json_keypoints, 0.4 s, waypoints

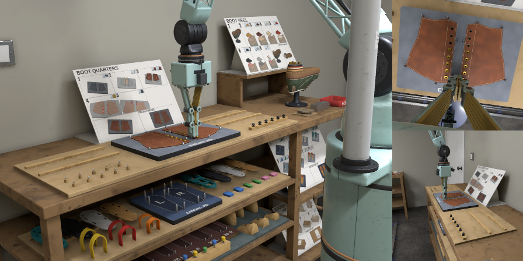R 696 -15 61, 0 1 -100, -1 -100 -1, 0. Camera -433 1061 477, 69 -67 -26, -70 -71 -2
{"arm": {"points": [695.6, -15.7, 181.1, 695.7, -5.0, 61.2, 695.6, -25.0, 61.0]}}

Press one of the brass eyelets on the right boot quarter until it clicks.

{"arm": {"points": [695.3, -35.8, 167.5, 695.4, -25.7, 47.5, 695.3, -45.7, 47.5]}}
